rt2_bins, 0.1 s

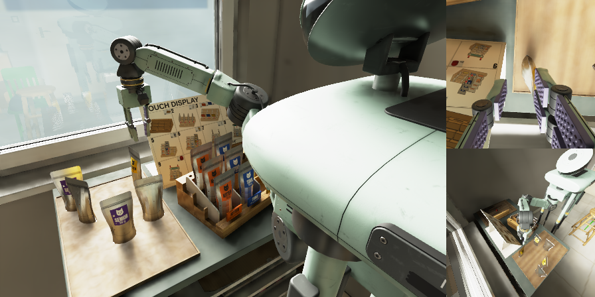R 779 147 223, -1 0 -100, -5 100 0, 31. Base. Camera -16 352 585, 74 -48 -48, -54 -84 0

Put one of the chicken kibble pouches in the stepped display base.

0 134 133 121 128 127 135 189 128 128 128
